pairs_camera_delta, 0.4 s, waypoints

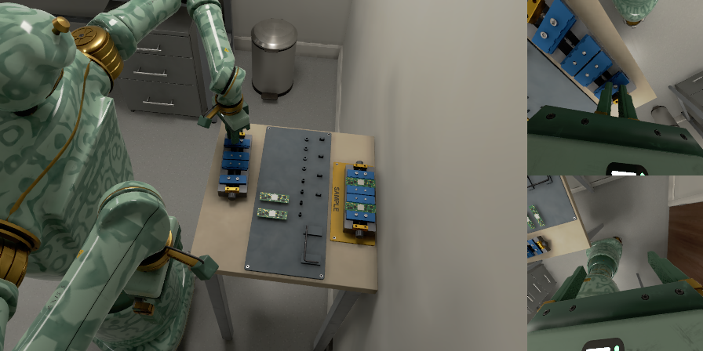R -155 166 666, -1 55 83, -13 83 -55, 110. L -83 -105 1143, 0 55 83, -55 -69 46, 12. Base. Camera 1804, 1 -55 -83

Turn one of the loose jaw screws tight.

R: position x=+0 y=+0 z=+0 | L: position x=+0 y=+0 z=+1 rotation rx=-0.2 ry=-29.2 rz=-43.7 | base forward=+0 left=+0 turn_left=+0.0
